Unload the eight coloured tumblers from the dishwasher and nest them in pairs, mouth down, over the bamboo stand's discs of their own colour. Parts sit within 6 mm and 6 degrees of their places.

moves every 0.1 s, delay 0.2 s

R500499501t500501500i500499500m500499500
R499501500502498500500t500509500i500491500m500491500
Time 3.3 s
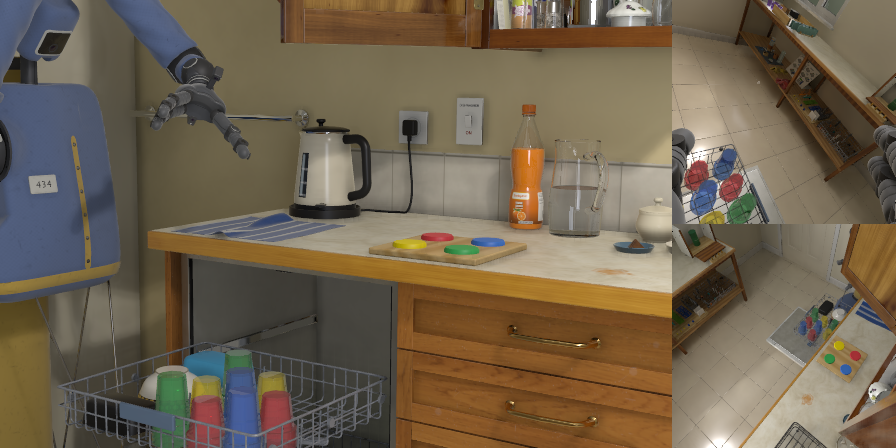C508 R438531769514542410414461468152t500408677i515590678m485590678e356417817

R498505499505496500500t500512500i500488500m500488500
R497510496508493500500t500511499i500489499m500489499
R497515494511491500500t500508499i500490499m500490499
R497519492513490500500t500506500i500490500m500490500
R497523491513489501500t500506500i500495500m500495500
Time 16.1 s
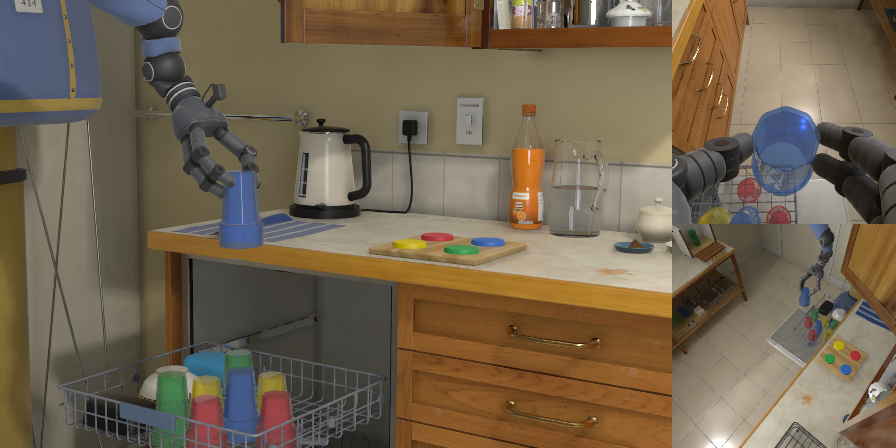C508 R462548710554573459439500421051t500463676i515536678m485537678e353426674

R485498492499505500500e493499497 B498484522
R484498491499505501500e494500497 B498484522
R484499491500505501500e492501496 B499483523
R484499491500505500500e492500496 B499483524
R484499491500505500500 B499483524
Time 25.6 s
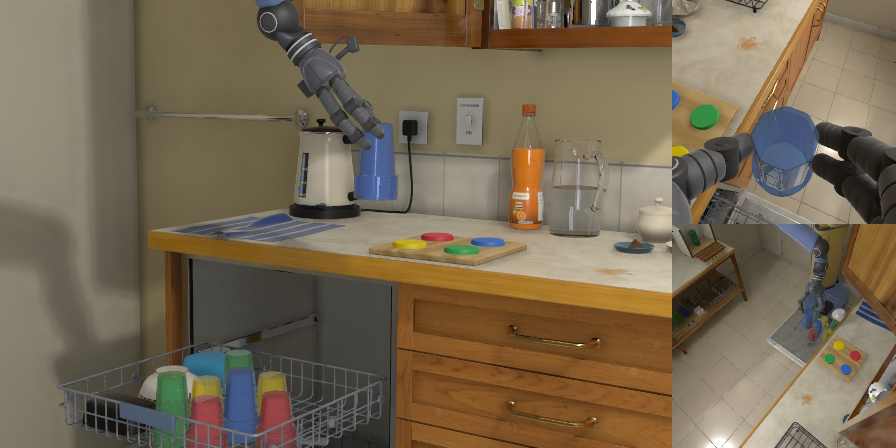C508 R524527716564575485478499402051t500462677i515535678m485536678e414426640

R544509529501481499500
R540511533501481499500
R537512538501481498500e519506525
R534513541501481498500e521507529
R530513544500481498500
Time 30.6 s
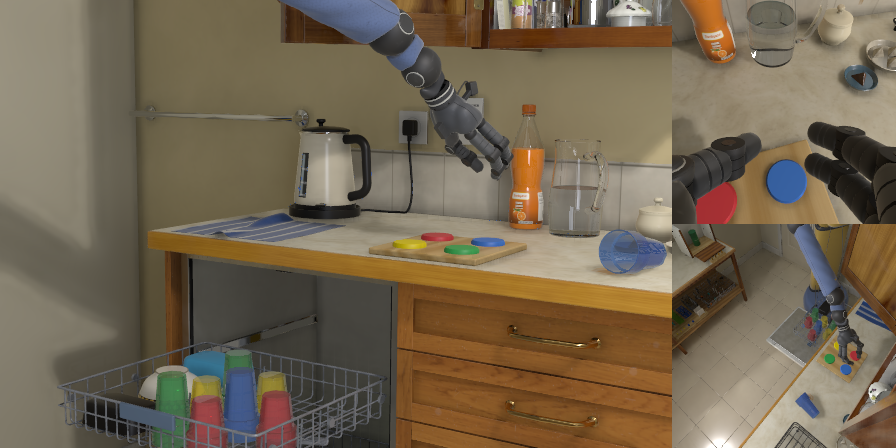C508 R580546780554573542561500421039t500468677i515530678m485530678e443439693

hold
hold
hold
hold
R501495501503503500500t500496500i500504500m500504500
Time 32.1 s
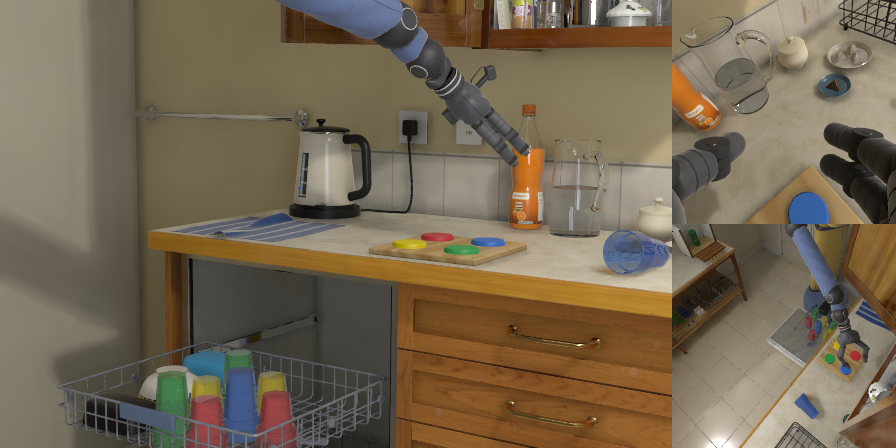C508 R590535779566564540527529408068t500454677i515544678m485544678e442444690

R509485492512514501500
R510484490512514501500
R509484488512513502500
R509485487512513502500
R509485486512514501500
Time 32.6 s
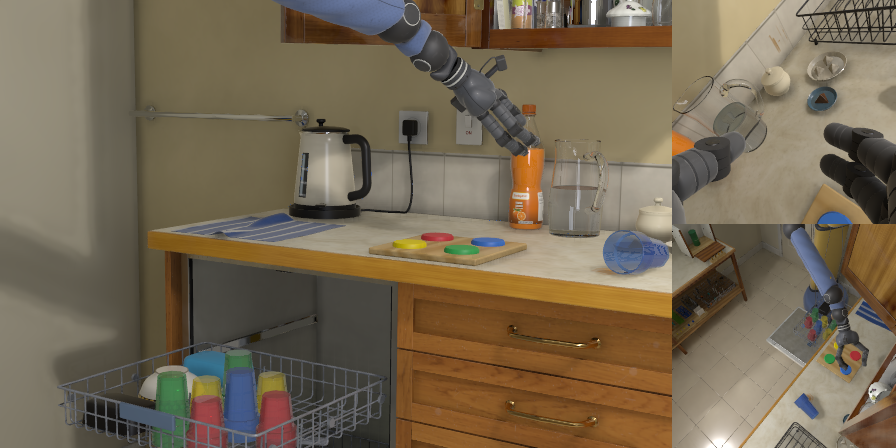C508 R596528774574558535502550413068t500454677i515544678m485544678e441447688

R508485486512514501500
R508485485512514501500
R507486484512513501500
R507486483513513501500
R507486481513514500500
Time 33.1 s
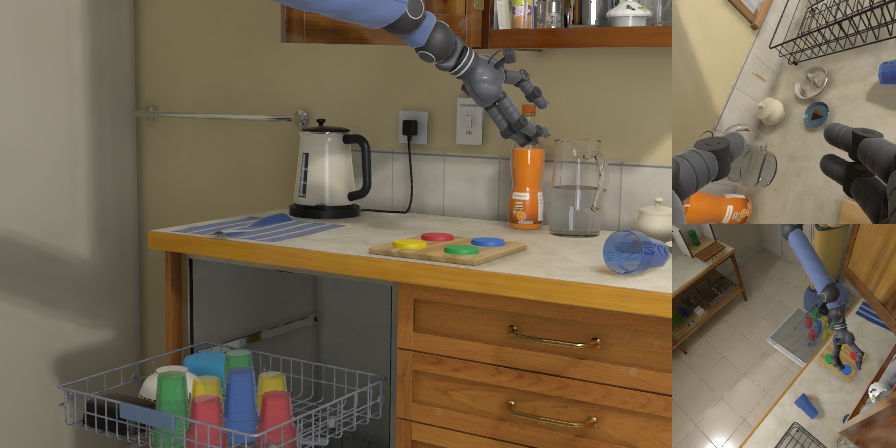C508 R602521766580553528479568429068t500454677i515544678m485544678e440450685

R507486479513514500500
R506487479512513501500
R505487478512513501500
R505487478513514500500
R505487477513514500500
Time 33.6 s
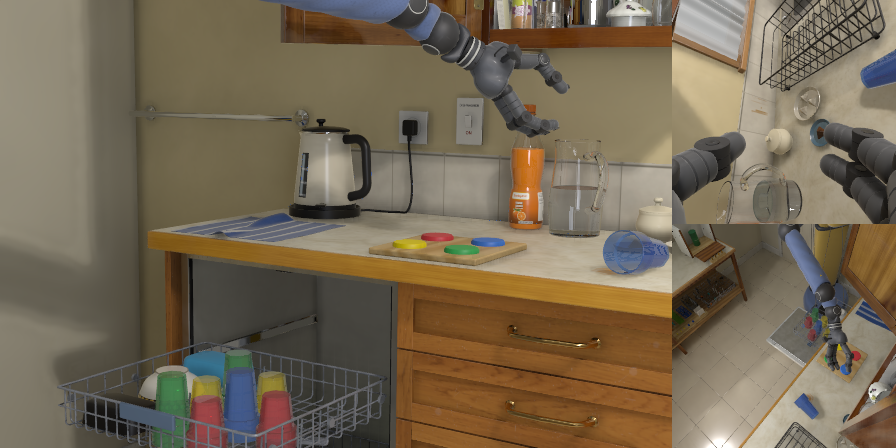C508 R607515755584550520463581454068t500454677i515544678m485544678e439453681

R504488476513513500500
R503488474513513500500
R503488474512513500500
R502488474513513500500
R501490473513514500500
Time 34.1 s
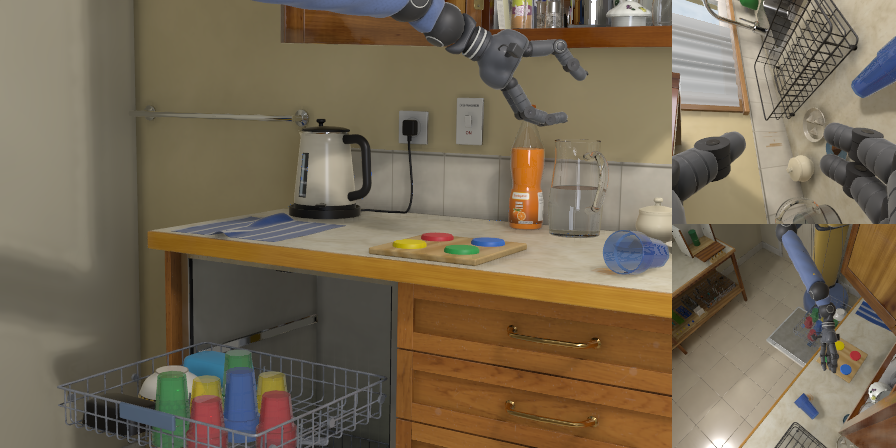C508 R610509741588547511455588486068t500454677i515544678m485544678e437456677

R501491472512514500500e501504503
R501490472512513500500e500502501
R500489471513513499500
R499490470513513499500
R499491471512513499500
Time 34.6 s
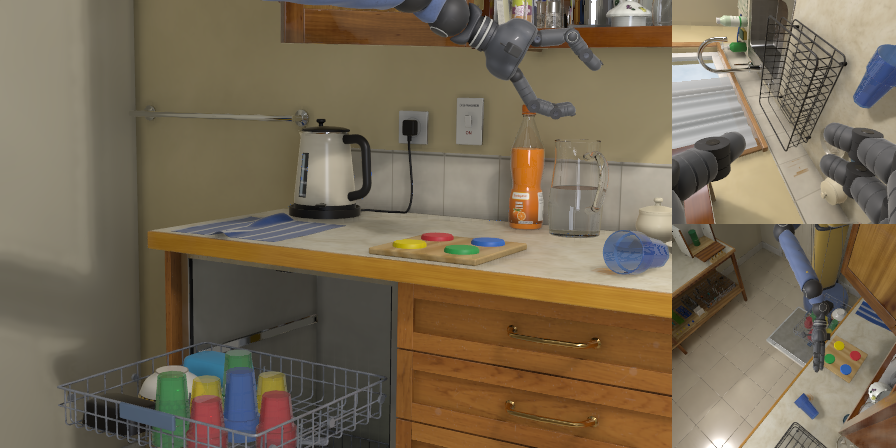C508 R612505725589546500454587518068t500454677i515544678m485544678e436457674

R498492470512513499500
R497493469512513499500
R496492468512514499500
R496492469512514499500
R495493469512513498500
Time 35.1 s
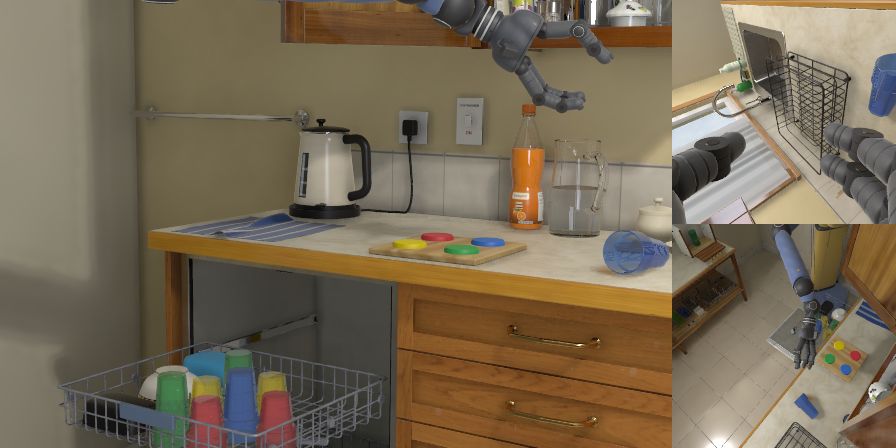C508 R612502708588547490463580548068t500454677i515544678m485544678e434459670

R494494468512513498500
R493494466512514498500
R493494467512514498500
R492495467512514498500
R492495467512514498500
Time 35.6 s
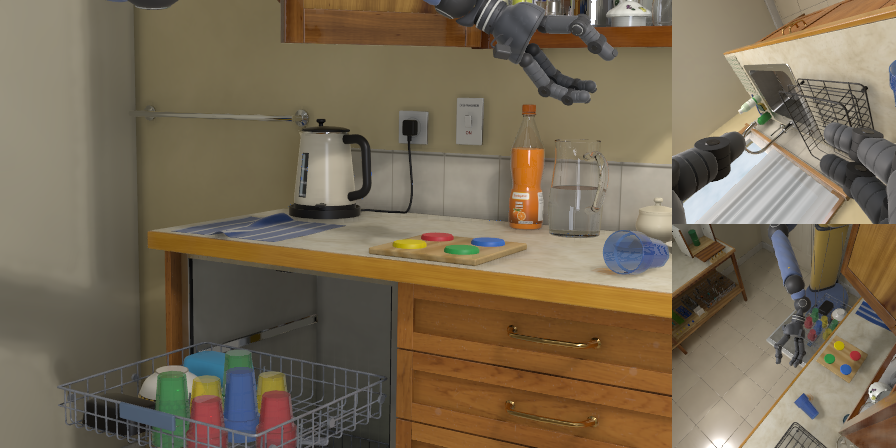C508 R611500690585548479481566572068t500454677i515544678m485544678e431462665

R491495466512514497500
R490495467511513497500
R490496470510512498500
R492495477508510498500
R494497488504506499500
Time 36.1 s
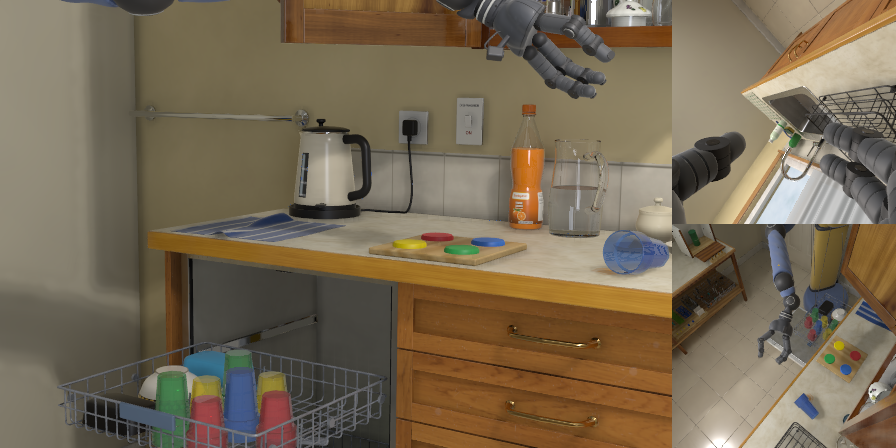C508 R607498672581550469503549587068t500454677i515544678m485544678e429464661

hold
hold
hold
hold
hold
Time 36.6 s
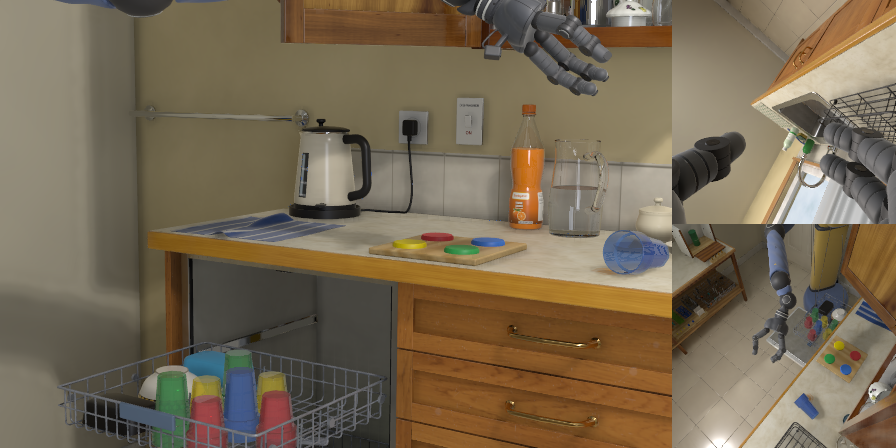C508 R606498667579551466510544589068t500454677i515544678m485544678e428465660

R497497501
R497496502
hold
hold
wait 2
R497497499501501499500
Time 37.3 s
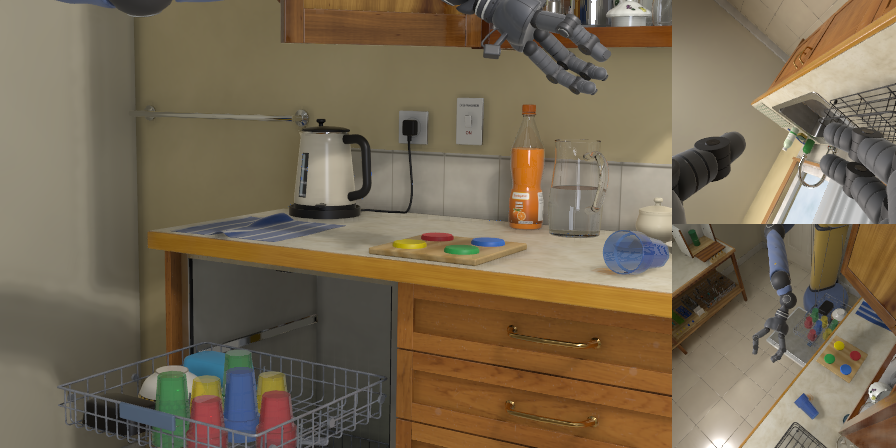C508 R605498667579551466510544589068t500454677i515544678m485544678e428464660

R496497495502502499500
R495496490504504498500
R494495486506507498500
R492495481507509497500
R490495477509511496500
R488495471511513495500
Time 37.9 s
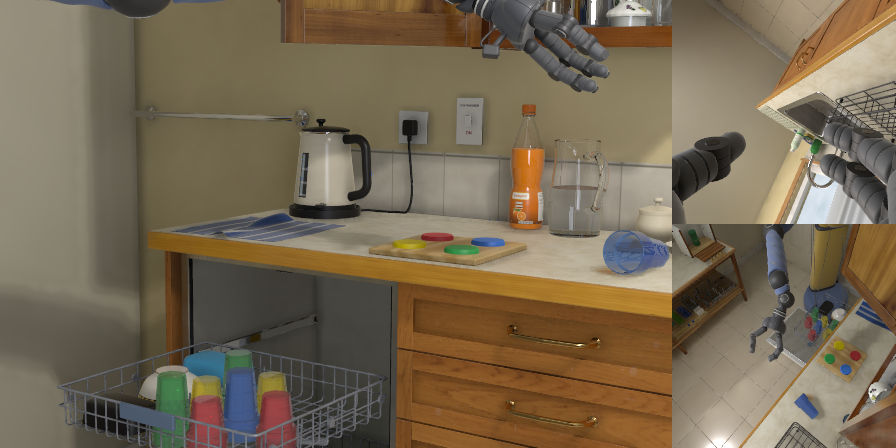C508 R604497663578552464516538591068t500454677i515544678m485544678e427465659

R486494467512515495500
R484494462513517495500e499510502
R481495459514519494500
R478498455514521493500
R475497452515522493500
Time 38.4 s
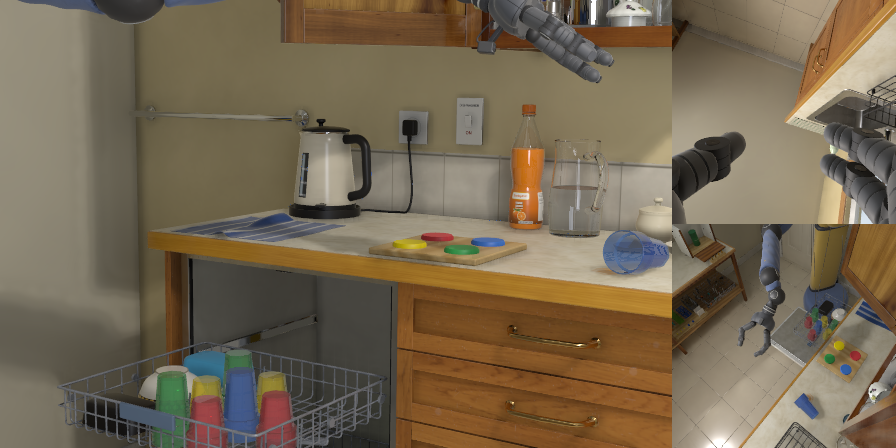C508 R599495646572554456541517589068t500454677i515545678m485544678e424468655

R471498449516523492500e495510496
R468498447516525492500e494511495
R465500446515526492500
R462500445515526492500
R459502445515527491500
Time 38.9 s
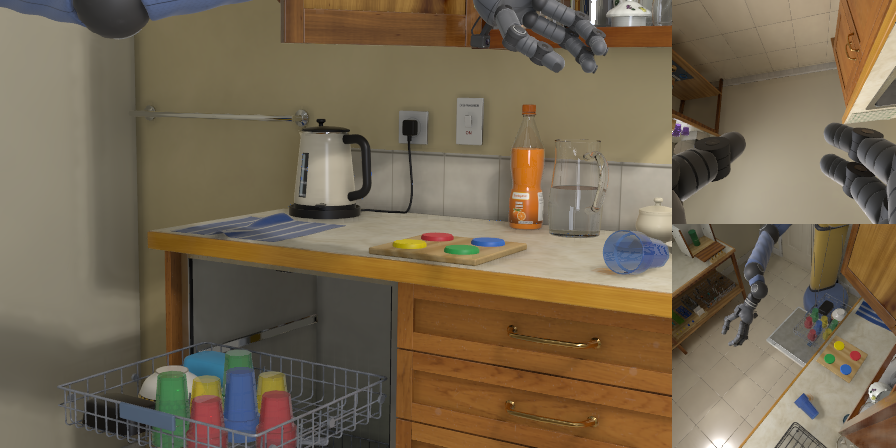C508 R586496619559560446574485565068t500454677i515545678m485544678e420474650

R457503446515528491500
R455503448514528492500
R453503450513527492500
R452504452512527492500
R452504455511526493500
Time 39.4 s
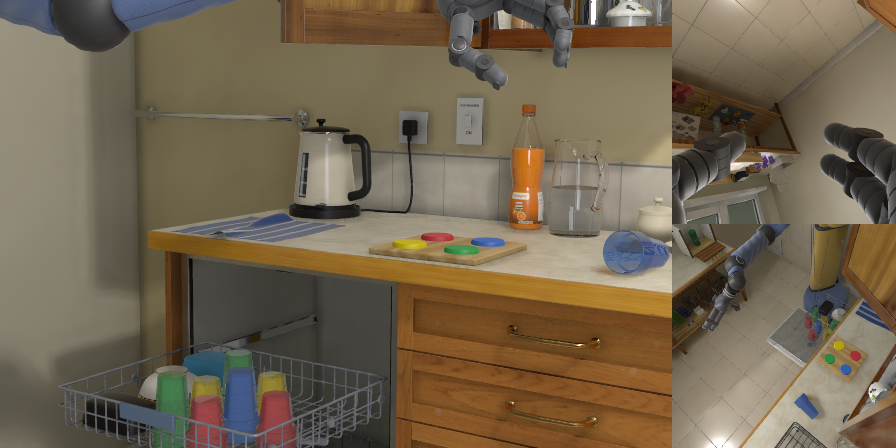C508 R565498588541569440590460515068t500454677i515545678m485545678e413479643

R453504460510525493500e493498492
R454504464509524494500
R456503467509523495500
R459503472508521495500
R463502476506520496500e495496493
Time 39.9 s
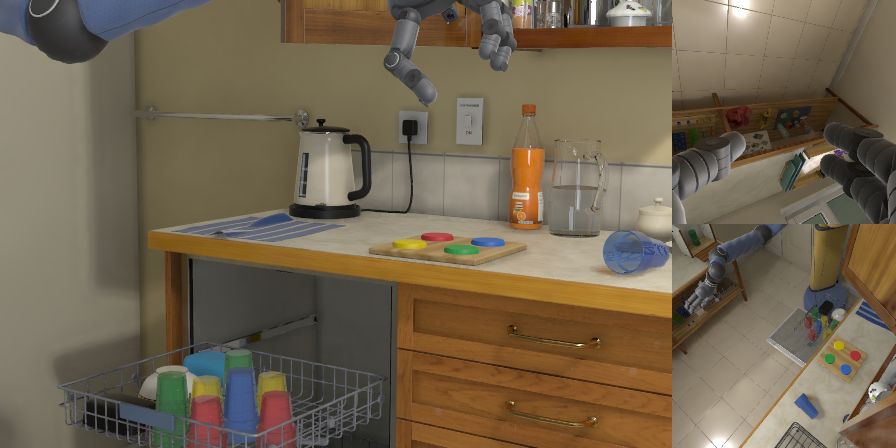C508 R543501566524576440581450469068t500454677i515545678m485545678e406483637

R466502479505517497500e496492493
R470501483505515497500e497491493
R474501486504513498500
R478500490503510498500
R483499493502507499500
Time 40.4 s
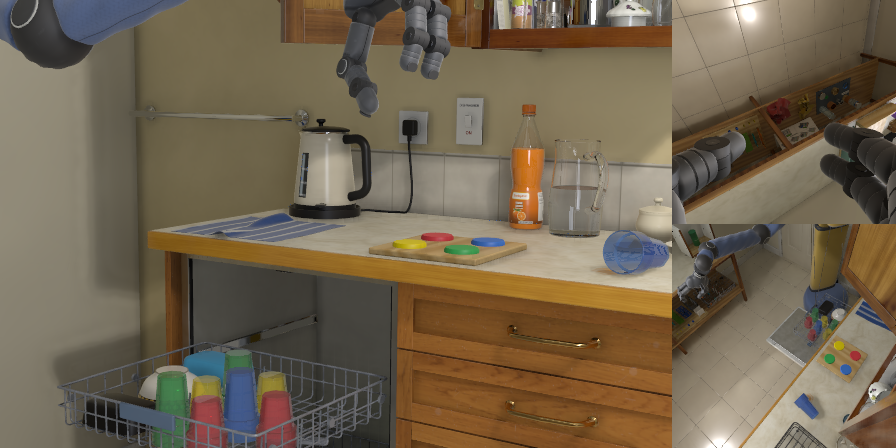C508 R521504549509583446558451435068t500454677i515545678m485545678e402485633

R489499497501505500500
R494498500
hold
hold
R497498501
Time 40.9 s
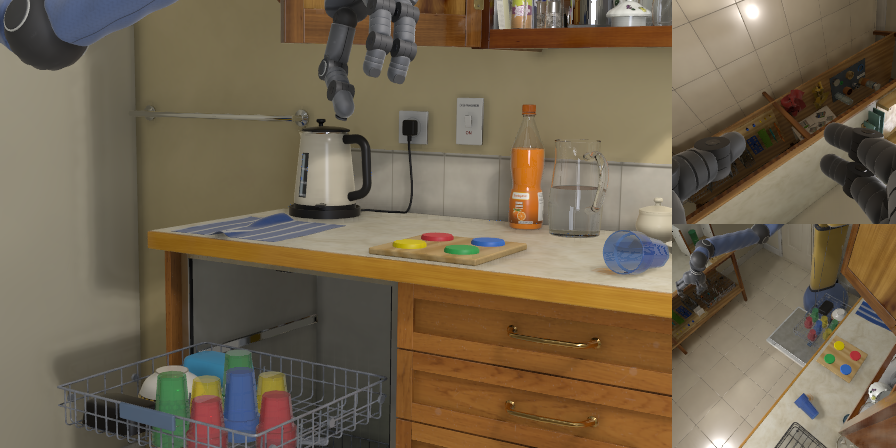C508 R515505545504585448549453426068t500454677i515545678m485545678e401485632

R497501501
R498505502500500499500e502499499
R498511503e503506499
R498517502e503512499
R498521501e503515500
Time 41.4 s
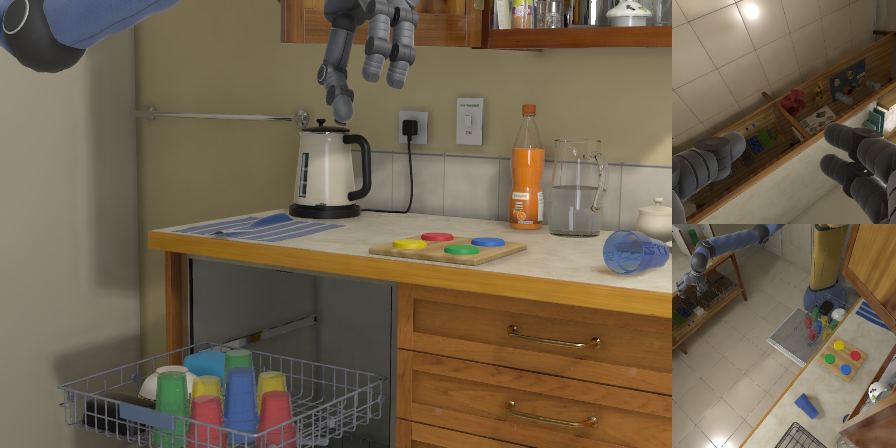C508 R514507545504585448548452427068t500454677i515545678m485545678e400486632

R498524502e502518500
R498525502e501519500
R498522502e502516500
R497519502e502514499
R497519502e502515500
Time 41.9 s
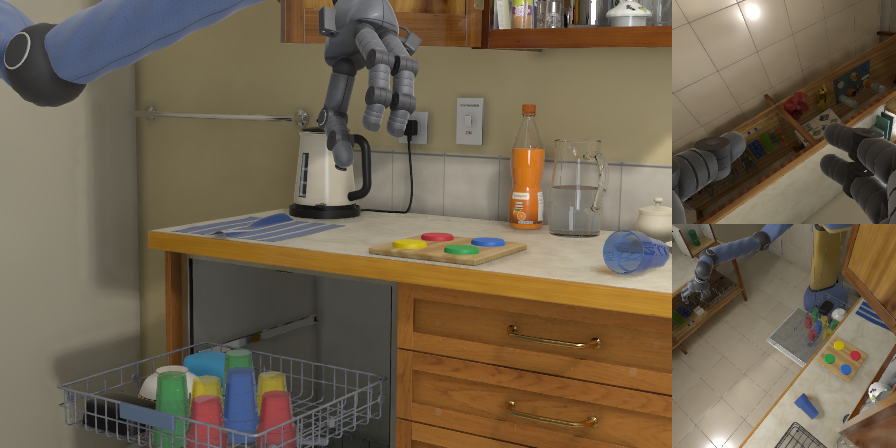C508 R515521545504585448548453426068t500454677i515545678m485545678e400498632

R498518502e503514500
R498518502e503514500
R498519502e503515500
R498519502e502516500
R498517501e502514500
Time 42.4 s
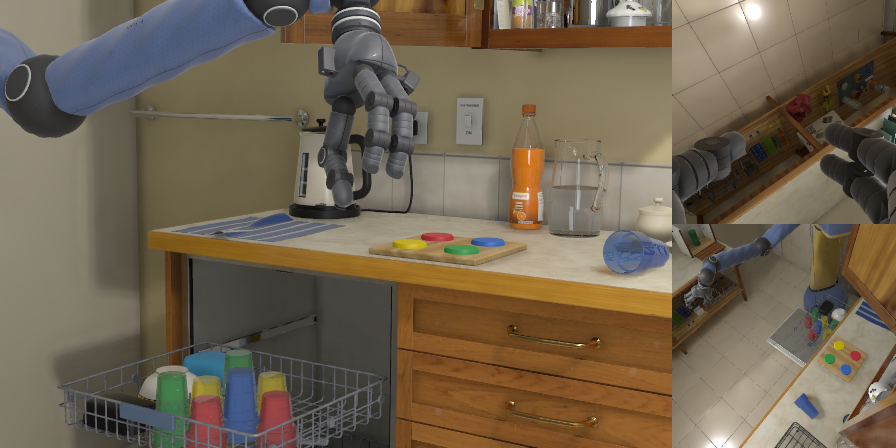C508 R514532545504585448548452426068t500454677i515545678m485545678e400509632

R497517501e502513499
R497519502e502514499
R498519502e503515500
R499519502e503515500
R498520502e502516500
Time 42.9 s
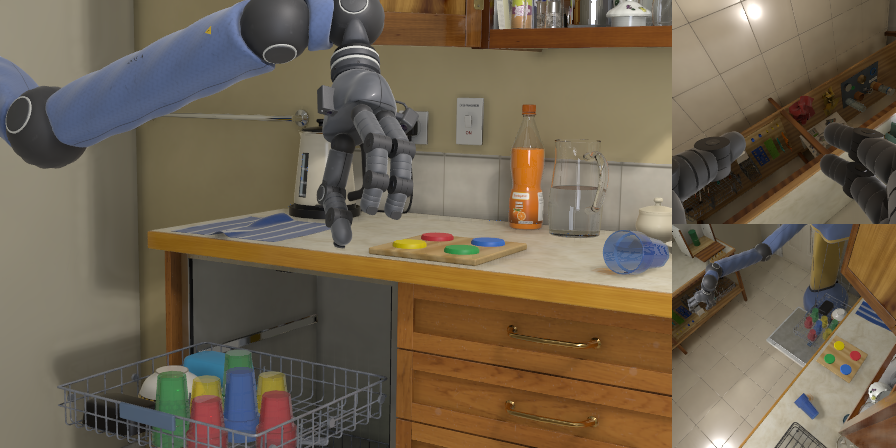C508 R514543545505585448548452426068t500454677i515545678m485545678e400520632

R498519502e502515500
R498515501e503513500
R498509501e503510500
R497503502e503503500
Re502496499
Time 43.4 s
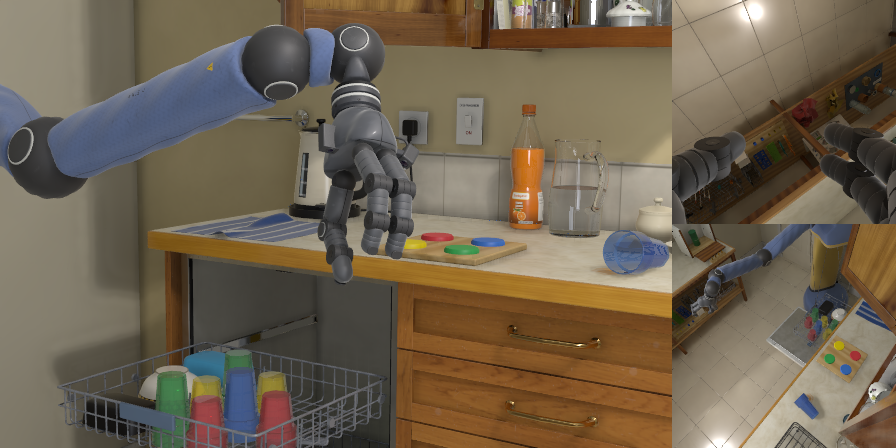C508 R515553545504585448548452426068t500454677i515545678m485545678e401531632

hold
hold
hold
hold
B502501501
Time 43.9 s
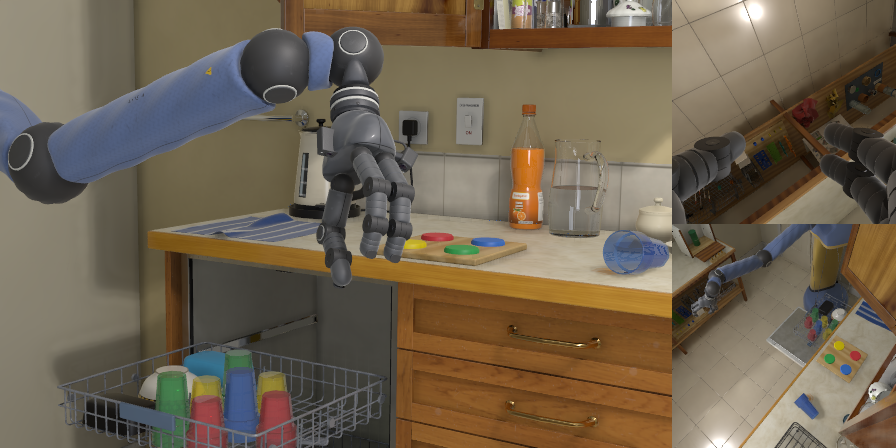C508 R514554545505585448548452427068t500454677i515545678m485545678e401533632

B508503504
R499498502 B515506507
B522509510
B529513514
B536515517
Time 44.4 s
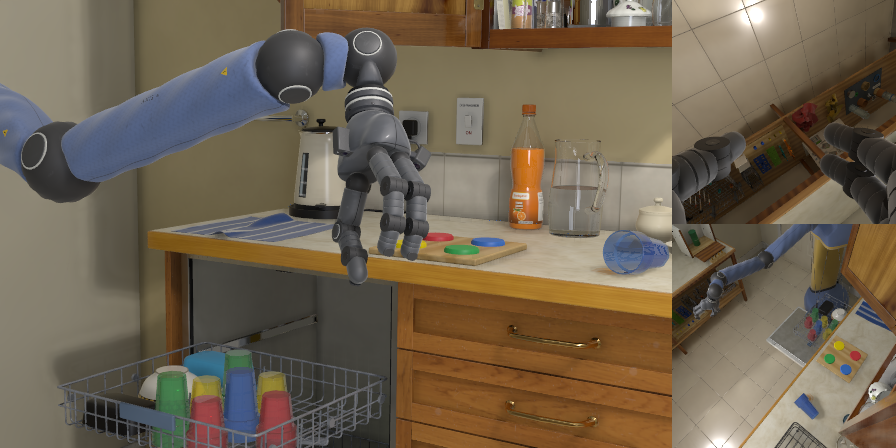C508 R521554552505585448549453427068t500454677i515545678m485545678e405533636

B541517519
B546520522
B550522524
B554523525
B556524527
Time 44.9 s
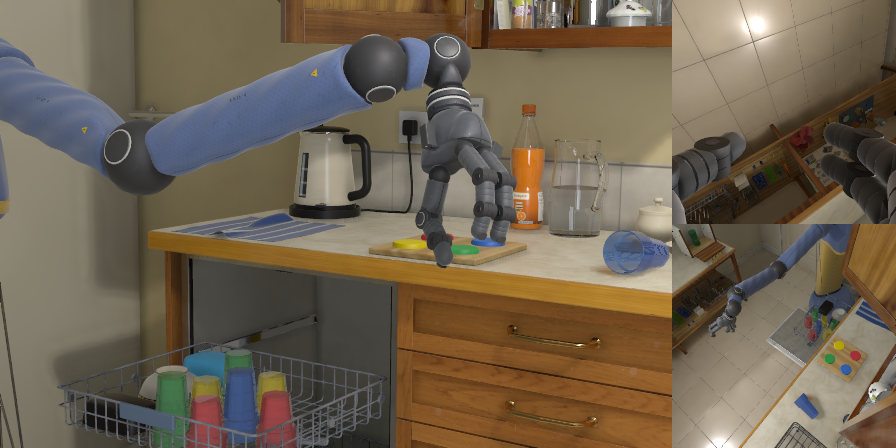C508 R552554587509585449554453431068t500454677i515545678m485545678e428533661

B558526528
B559526529
B559526528
B557525527
B555524526
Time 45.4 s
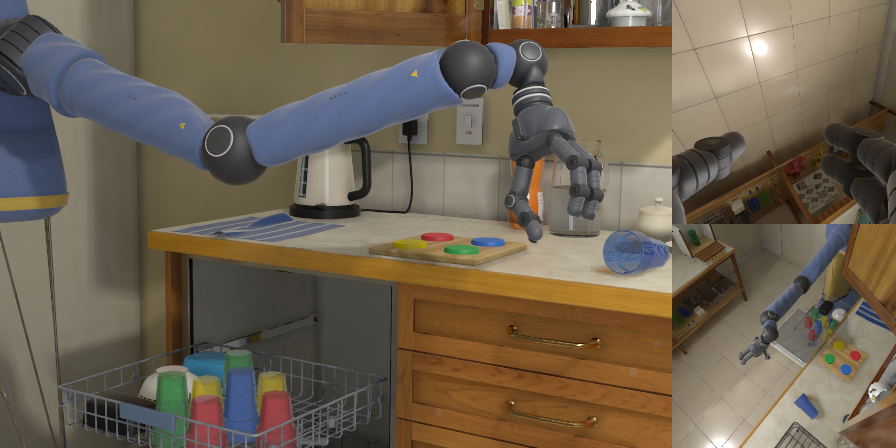C508 R592554642514585449561452437068t500454677i515545678m485545678e460533702

B553523526
B549521524
B544519521
B539516518
B533514516
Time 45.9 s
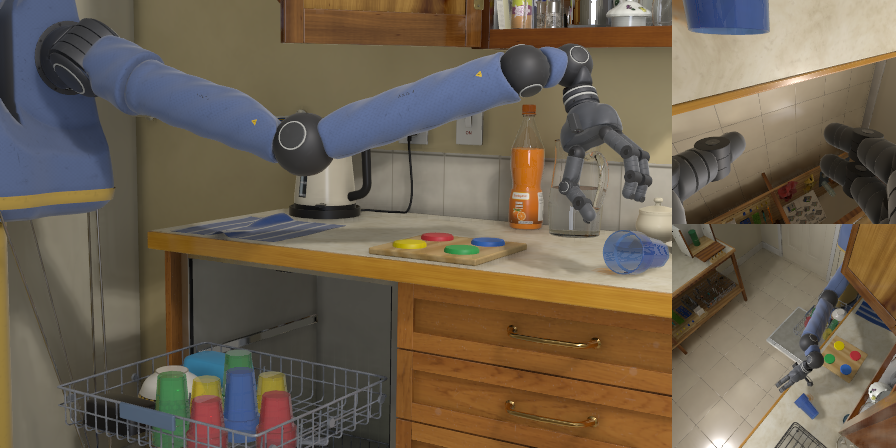C508 R620554691518585451566452442068t500454677i515545678m485545678e487533744

B526511513
R497498501 B519508509
B512505506
hold
hold
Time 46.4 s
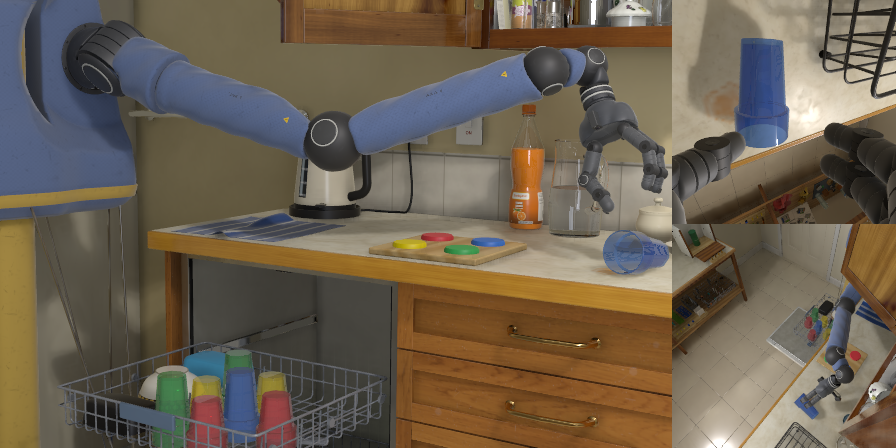C508 R637554724521585452569452446068t500454677i515545678m485545678e501533768

hold
R497507502
R497517505501499501500
R498523505
R498523503501499501500
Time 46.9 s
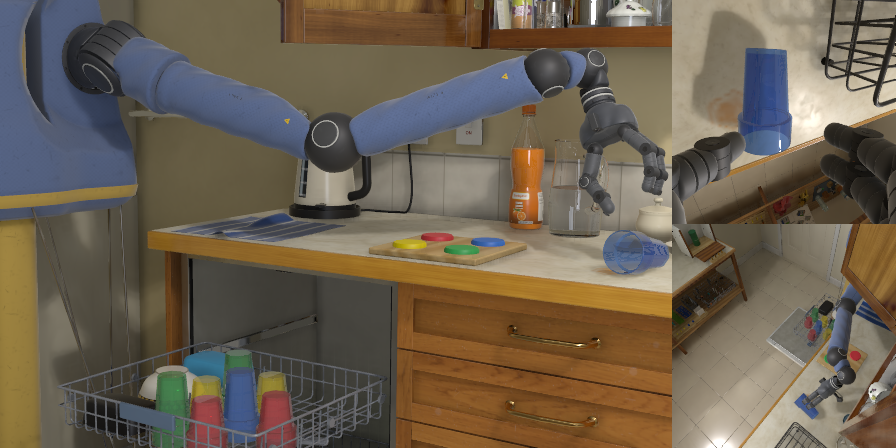C508 R637557725521585452570453446068t500454677i515545678m485545678e502534770

R499523500
R500523498
R503522496
R505521495
R505519494
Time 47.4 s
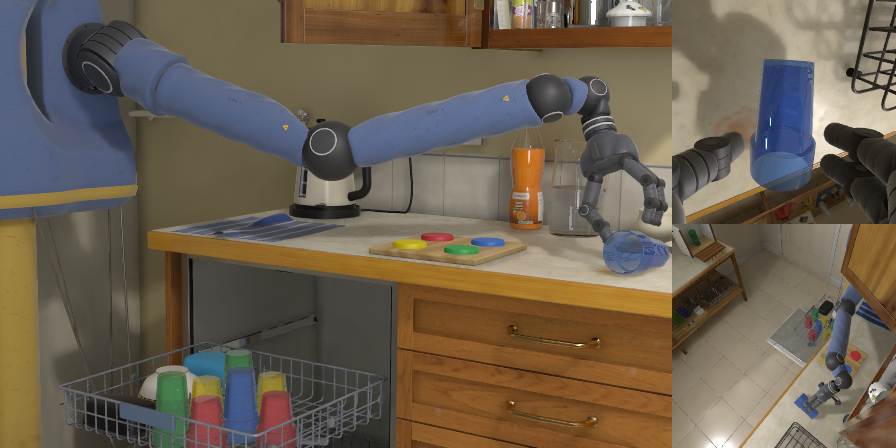C508 R638570725520586454571455446068t500454677i515545678m485545678e500538770

R504516495
R501508497
hold
R497498501
Rt500504500i500496500m500496500
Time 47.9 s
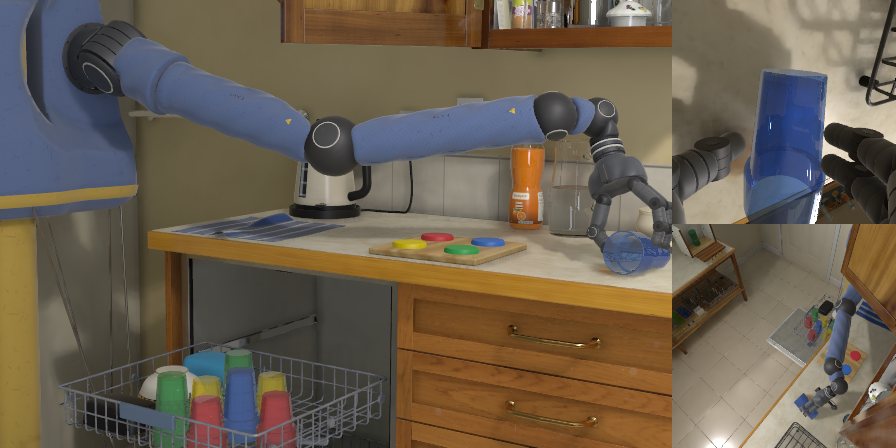C508 R641579722520586454571455446068t500454677i515545678m485545678e501536771

Rt500512500i500488500m500488500
Rt500512500
Rt500501500i500501500m500500501
Rt500504498i500499499m500498499
Rt500508498i500495499m500495499
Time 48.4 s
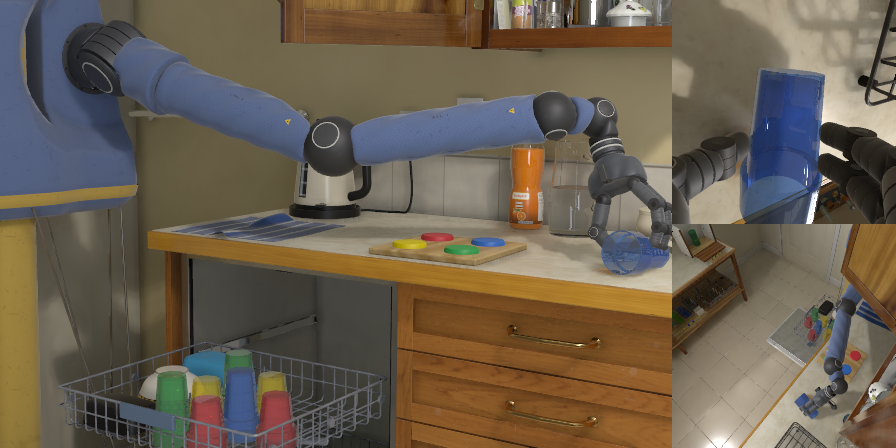C508 R641579723520586454571454446059t500459677i515540678m485541678e501536770

Rt500510498i500492499m500492499
Rt500509498m500492499
Rt500510498i500491498m500490498
hold
Ri500491499
R497496502
R493486505
R489472507
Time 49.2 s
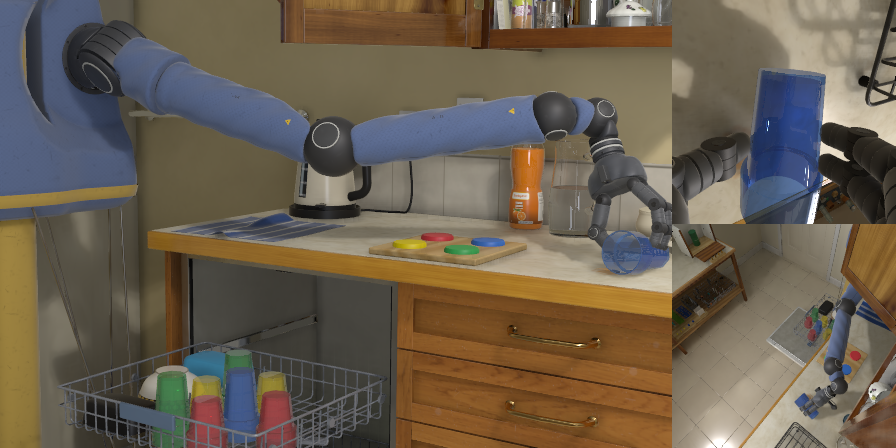C508 R641579723520586454571454446059t500460676i515540678m485541678e501536770

R488457508
R488449509
R491452507
R495462504
R497477501500500501500
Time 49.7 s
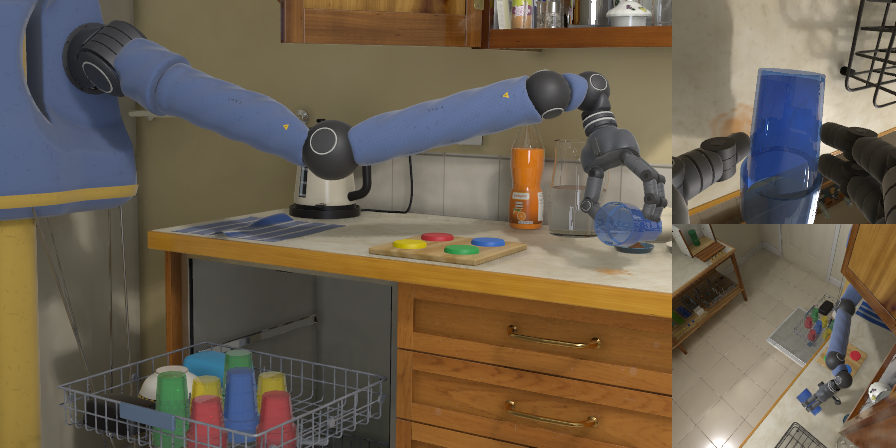C508 R638564725521586454571454447059t500460676i515540678m485541678e500538770

hold
hold
hold
hold
hold
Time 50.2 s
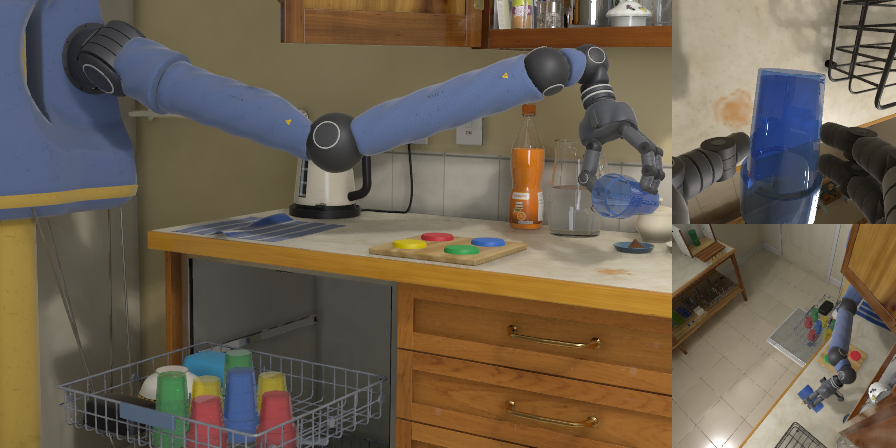C508 R637554726520586454571455447059t500460676i515540678m485541678e502534771

R498497503
hold
hold
R498498501
hold
